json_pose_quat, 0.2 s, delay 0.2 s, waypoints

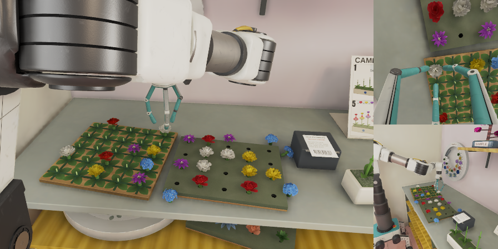R 629 -183 75, 0 0 -100, -70 71 0, 52, tips 0 -27 199, 24 14 200, -37 21 202. Base. Camera -249 -329 604, 85 7 -52, 9 -100 1
{"arm": {"position": [0.629, -0.183, 0.075], "rotation": [0.000, -0.380, 0.925, -0.001], "gripper": 0.052, "thumb": [0.000, -0.027, 0.199], "index": [0.024, 0.014, 0.200], "middle": [-0.037, 0.021, 0.202]}, "base": [0.000, 0.000, 0.000]}

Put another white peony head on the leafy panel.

{"arm": {"position": [0.584, -0.247, 0.095], "rotation": [0.002, -0.242, 0.970, -0.001], "gripper": 0.056, "thumb": [0.000, -0.035, 0.199], "index": [0.029, 0.017, 0.199], "middle": [-0.030, 0.017, 0.200]}}
